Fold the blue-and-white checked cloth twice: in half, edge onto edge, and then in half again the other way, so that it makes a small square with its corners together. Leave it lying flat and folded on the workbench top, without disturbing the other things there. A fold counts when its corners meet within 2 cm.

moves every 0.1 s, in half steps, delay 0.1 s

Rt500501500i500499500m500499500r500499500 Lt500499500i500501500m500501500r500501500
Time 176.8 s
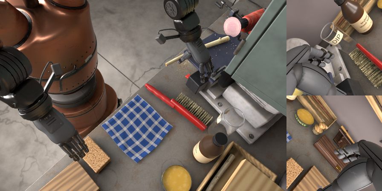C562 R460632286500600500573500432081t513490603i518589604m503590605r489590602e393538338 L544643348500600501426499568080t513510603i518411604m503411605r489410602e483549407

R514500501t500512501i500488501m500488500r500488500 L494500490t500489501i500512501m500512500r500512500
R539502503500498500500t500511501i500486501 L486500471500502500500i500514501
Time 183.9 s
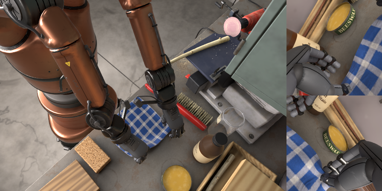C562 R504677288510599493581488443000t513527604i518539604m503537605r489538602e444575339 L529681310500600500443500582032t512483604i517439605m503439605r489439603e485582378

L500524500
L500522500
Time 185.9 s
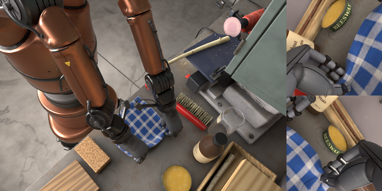C562 R504676288510599493581488443000t513527604i518539604m503537605r489538602e444575339 L529685310500600500443500582013t512482604i517456606m503456606r489459602e486586377

Lt501496500i500502499m500501499
L499498503499500498500t501491499i500503499m500501499
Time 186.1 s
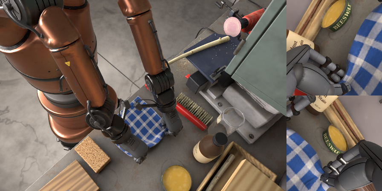C562 R504676288510599493581488443000t513527604i518539604m503537605r489538602e444575339 L529685310500600500443500582010t512482604i517459605m503459606r489461602e486586377

L498486504495500496500t501487498i500505499m500502499
L494470506489500493500t501487497i499506498
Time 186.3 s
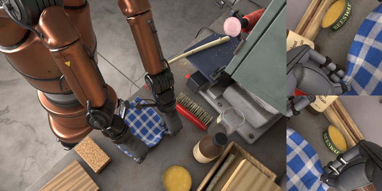C562 R504677288510599493581488443000t513527604i518539604m503537605r489538602e444575339 L529684310501600499443501582005t513477604i517460604m503460605r489462602e485584377

L489456509485500490500t501490498i499506498m500503499
L490462510488500491500t501489497i499507497m501504499
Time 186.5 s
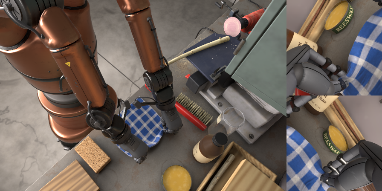C562 R504677288510599493581488443000t513527604i518539604m503537605r489538602e444575339 L529681311504600494443507582001t513475604i517461604m503461604r489462602e483579378

hold
L500496500497500499500
